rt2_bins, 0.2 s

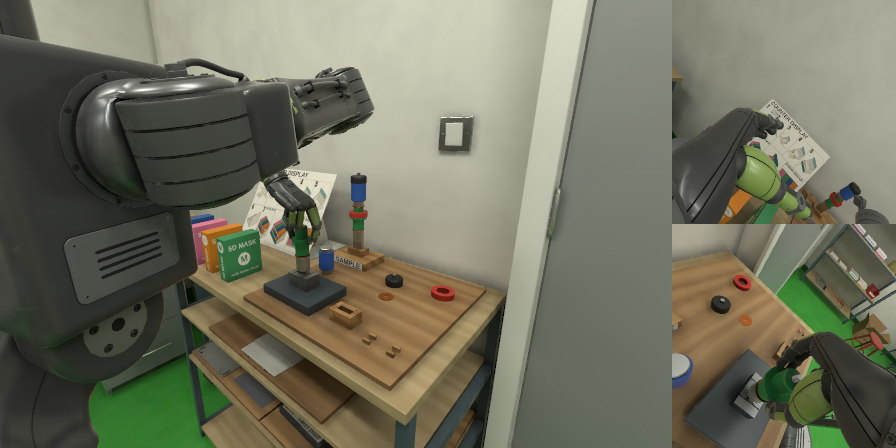R 464 -78 967, 1 0 -100, -20 -98 0, 44, tips 15 17 124, 24 76 126, 6 76 125, -10 41 57, -22 42 51. L 429 299 1219, 53 -81 -25, -84 -54 -3, 96, tips 15 12 123, 21 -106 124, 4 -106 125, -13 -107 122, -28 -104 102. Base. Camera -175 -440 1213, 88 38 -29, 39 -92 -1

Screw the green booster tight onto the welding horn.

0 127 128 127 130 128 45 179 128 130 127 128 126 128 128 127 128 128 128 128 128 128 128 128 128 128 128 128 128 0 128 128 128 128 128 128 128 128 128 128 128 128 128 128 128 128 128 128
